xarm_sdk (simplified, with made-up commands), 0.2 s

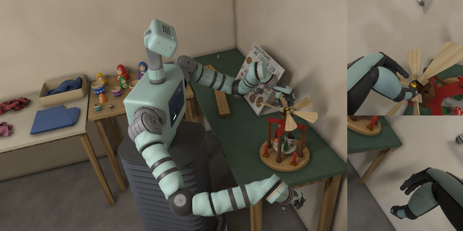R 574 -273 942, 0 0 -100, 72 70 0, 35, tips 12 15 104, 18 63 106, 4 63 105. L 530 144 1099, 10 3 -99, -99 -10 -11, 14, tips 13 -21 104, 13 -59 105, 5 -36 62. Base. Camera 548 -1029 1897, -35 74 -57, 93 32 -16
right.set_servo_cartesian([574.1, -273.0, 942.2, -179.9, -0.3, 134.1])
right.set_gripper_position(374)
right.move_thumb(12.5, 15.0, 104.3)
right.move_index(18.3, 63.1, 105.7)
right.move_middle(3.8, 63.0, 105.1)
left.set_servo_cartesian([530.0, 144.2, 1098.7, -173.9, 1.0, -84.0])
left.set_gripper_position(152)
left.move_thumb(12.6, -20.5, 104.3)
left.move_index(12.7, -58.6, 105.1)
left.move_middle(5.1, -36.4, 62.3)
base.move(0.0, 0.0, 0.0)

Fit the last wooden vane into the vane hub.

right.set_servo_cartesian([574.1, -273.2, 942.0, -179.9, -0.2, 134.1])
right.set_gripper_position(370)
right.move_thumb(12.5, 15.1, 104.3)
right.move_index(18.2, 63.1, 105.6)
right.move_middle(3.8, 63.1, 105.0)
left.set_servo_cartesian([522.7, 161.8, 1104.0, -174.0, 1.0, -80.0])
left.set_gripper_position(150)
left.move_thumb(12.5, -20.9, 104.4)
left.move_index(12.7, -59.0, 105.0)
left.move_middle(5.0, -36.6, 62.1)
